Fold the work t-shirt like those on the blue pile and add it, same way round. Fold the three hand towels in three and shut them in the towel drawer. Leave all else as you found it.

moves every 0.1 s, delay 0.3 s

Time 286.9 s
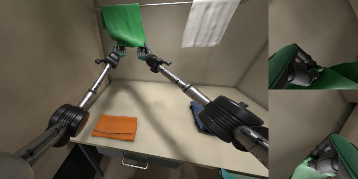C533 R514526413487428568467568565000t514539625i521551626m504550625r487547622l472549610e557555290 L467524425501428570480432430000t515462624i521450625m503453626r487452621l472451609e439571302 E509529

hold
hold
hold
hold
hold
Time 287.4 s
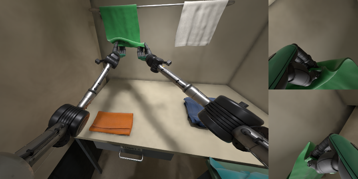C534 R514526413486428568467569565000t514539625i521551626m504550625r487547622l472548610e559554287 L467525425501428570479432430000t515462624i521450625m503453626r487452621l472451609e441571299 E509529

hold
hold
hold
hold
hold
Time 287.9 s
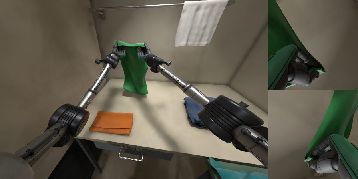C534 R514526413486428568467568565000t514539625i521551626m504550625r487547622l472548610e559555288 L467524425501428570479432430000t515462624i521450625m503453626r487453621l472451609e440571300 E509529

hold
hold
hold
hold
hold
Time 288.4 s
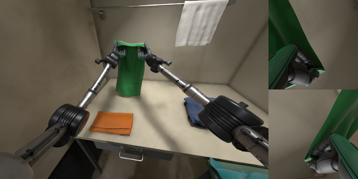C534 R514526413486428568467568565000t514539625i521551626m504550625r487547622l472548610e559555287 L467524425501428570479432430000t515462624i521450625m503453626r487453621l472451609e441571299 E509529

hold
hold
hold
hold
hold
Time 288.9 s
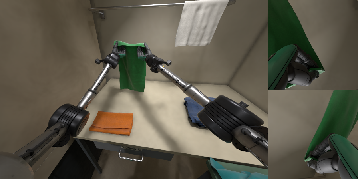C534 R514526413486428568467568565000t514539625i521551626m504550625r487547622l472548610e559555287 L467524425501428570479432430000t515462624i521450625m503453626r487453621l472451609e441571299 E509529

hold
hold
hold
hold
hold
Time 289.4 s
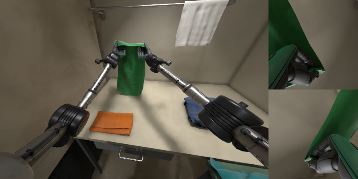C534 R514526413486428568467568565000t514539625i521551626m504550625r487547622l472548610e559555287 L467525425501428570479432430000t515462624i521450625m503453626r487453621l472451609e441571299 E509529

hold
hold
hold
hold
hold
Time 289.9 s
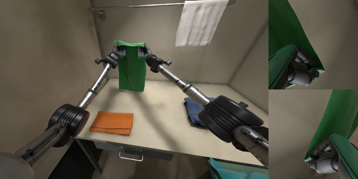C534 R514526413486428568467568565000t514539625i521551626m504550625r487547622l472548610e559555287 L467525425501428570479432430000t515462624i521450625m503453626r487453621l472451609e441571299 E509529

hold
hold
hold
hold
hold
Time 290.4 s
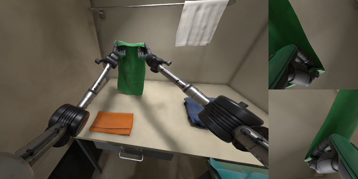C534 R514526413486428568467568565000t514539625i521551626m504550625r487547622l472548610e559555287 L467525425501428570479432430000t515462624i521450625m503453626r487453621l472451609e441571299 E509529

hold
hold
hold
hold
hold
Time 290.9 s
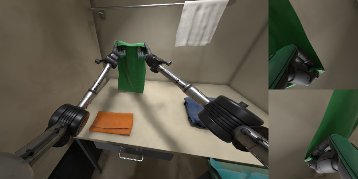C534 R514526413486428568467568565000t514539625i521551626m504550625r487547622l472548610e559555287 L467525425501428570479432430000t515462624i521450625m503453626r487453621l472451609e441571299 E509529

hold
hold
hold
hold
hold
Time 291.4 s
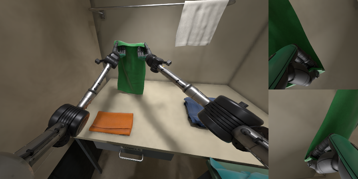C534 R514526413486428568467568565000t514539625i521551626m504550625r487547622l472548610e559555287 L467525425501428570479432430000t515462624i521450625m503453626r487453621l472451609e441571299 E509529

hold
hold
hold
hold
hold
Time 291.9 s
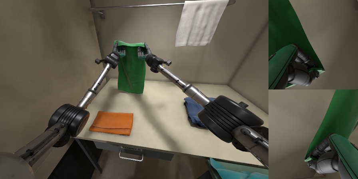C534 R514526413486428568467568565000t514539625i521551626m504550625r487547622l472548610e559555287 L467525425501428570479432430000t515462624i521450625m503453626r487453621l472451609e441571299 E509529

hold
hold
E491511
E472531
E455550
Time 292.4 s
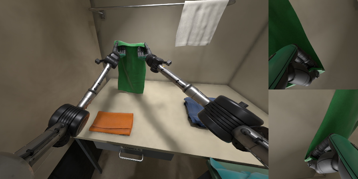C534 R514526413486428568467568565000t514539625i521551626m504550625r487547622l472548610e559555287 L467525425501428570479432430000t515462624i521450625m503453626r487453621l472451609e441571299 E509529

E452553
hold
hold
hold
hold
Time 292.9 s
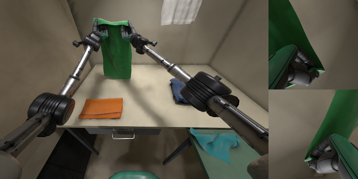C544 R484521414476428565457568559000t514539625i521551626m504550625r487547622l472548610e548550297 L436520418490428569491432428000t515462624i521450625m503453626r487453621l472451609e429566290 E499539

hold
hold
hold
hold
hold
